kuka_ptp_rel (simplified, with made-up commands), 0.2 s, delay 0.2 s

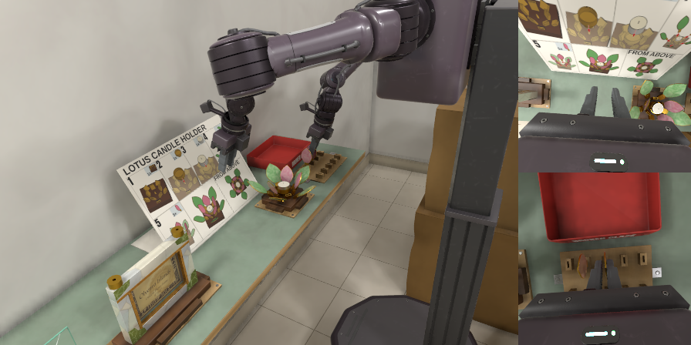R joints 61 50 -103 102 -41 -39 -53, 447 -198 65, 34 0 -94, 0 -100 0, 8. L joints 87 64 -104 115 -61 -23 -43, 482 259 223, 35 0 -94, 0 -100 0, 24. Torso joints 877. Base. Camera -143 982 713, 51 -71 -48, -84 -54 -9

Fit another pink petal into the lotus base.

R: PTP_REL {A1 0.38, A2 0.52, A3 0.35, A4 0.87, A5 -0.90, A6 -0.07, A7 0.50}
R: GRIP(0.3)
L: PTP_REL {A1 0.00, A2 0.03, A3 0.00, A4 0.05, A5 0.00, A6 -0.03, A7 0.02}
